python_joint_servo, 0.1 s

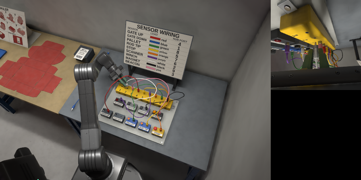R joints -24 67 58 -35 100 146, 616 55 911, -32 -76 -57, 92 -39 0, 14. Torso joints 463. Base. Camera -119 -367 2116, 49 24 -84, 34 -94 -6
arm.servo_j([-0.424, 1.167, 1.018, -0.603, 1.737, 2.548])
arm.gripper.move(0.014)
torso.move(0.463)
base.move(0.000, 0.000, 0.000)

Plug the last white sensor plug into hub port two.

arm.gripper.move(0.000)
